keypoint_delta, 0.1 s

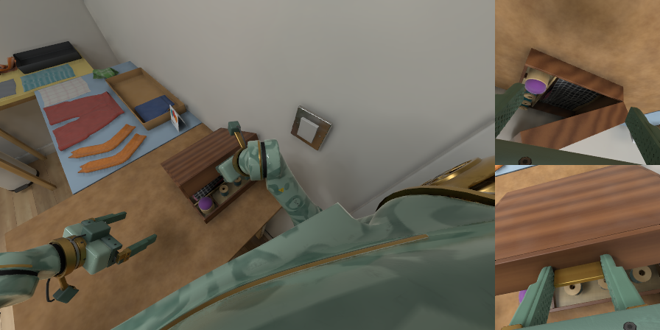R -62 418 294, -45 75 48, 73 0 68, 50. L -300 460 116, 32 76 56, -87 0 50, 110. Base. Camera 619, 0 82 57, 100 0 0

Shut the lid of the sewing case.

R505519493511507498503506491 L500500500 B500500500
